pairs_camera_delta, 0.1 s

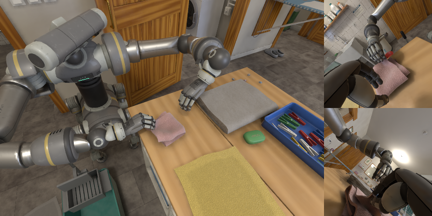R -44 58 632, 72 18 67, 56 -72 -42, 0, tips 13 33 104, 18 44 105, 3 45 106, -10 40 103, -23 41 91. L 98 -16 631, -7 70 71, 82 -37 45, 22, tips 13 -22 105, 17 -57 105, 4 -57 105, -11 -57 102, -23 -58 92. Camera 563, 0 -67 -74

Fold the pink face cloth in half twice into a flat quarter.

R: position x=-5 y=+0 z=+3 rotation rx=-0.9 ry=-2.7 rz=+1.7 thumb thumb_x=+2 thumb_y=+12 thumb_z=-5 index index_x=-1 index_y=-7 index_z=-3 middle middle_x=+0 middle_y=-6 middle_z=-3 ring ring_x=+0 ring_y=+0 ring_z=+0 little little_x=+0 little_y=+0 little_z=+0 | L: position x=+0 y=+0 z=+0 rotation rx=+0.1 ry=+0.0 rz=+0.0 grip=-1 thumb thumb_x=+0 thumb_y=+0 thumb_z=-1 ring ring_x=+0 ring_y=+0 ring_z=+0
